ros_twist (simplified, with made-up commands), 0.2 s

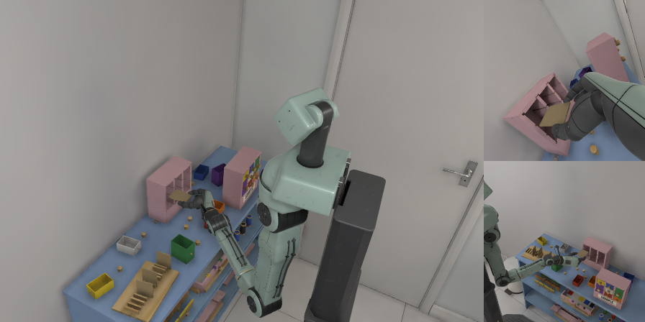R 570 -354 163, 94 -9 -34, -8 -100 3, 37, tips 20 18 149, 19 94 150, 8 55 75, -14 52 68. Base. Camera -113 918 1375, 27 -77 -57, -92 -38 8

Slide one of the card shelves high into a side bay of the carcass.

twist: {linear: {x: 0.021, y: -0.002, z: 0.003}, angular: {x: -0.01, y: -0.03, z: 0.00}}
gripper: {position: 0.022}
thumb: {thumb_x: 0.000, thumb_y: 0.000, thumb_z: 0.000}
index: {index_x: 0.000, index_y: 0.000, index_z: 0.000}
middle: {middle_x: 0.000, middle_y: 0.000, middle_z: 0.000}
ring: {ring_x: 0.000, ring_y: 0.000, ring_z: 0.000}
cmd_vel: {linear: {x: 0.000, y: 0.000}, angular: {z: 0.00}}
